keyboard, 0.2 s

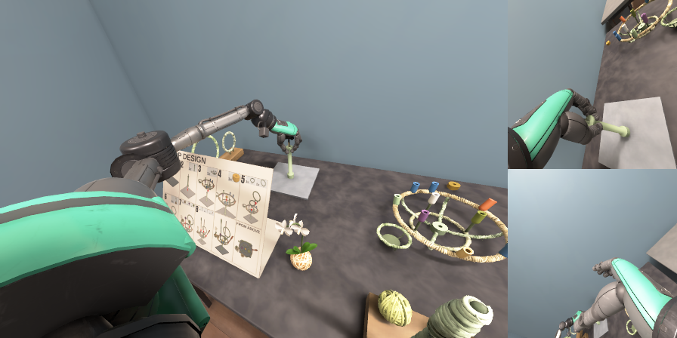R 432 -14 0, -58 -4 81, 81 5 58, 96, tips 15 -12 123, 21 106 124, 4 106 125, -13 107 122, -28 104 102. L 85 365 618, 8 98 19, -99 10 -8, 8, tips 20 -34 124, 22 -54 123, 7 -61 125, -10 -43 56, -22 -42 51. Base. Head 48 28. Camera 521, -9 57 81, 99 15 0

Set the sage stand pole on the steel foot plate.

L> d1 f1 w1 q15 l1 z5 thumb 0 4 0 index 0 -6 1 middle 0 -3 0 ring 0 1 1
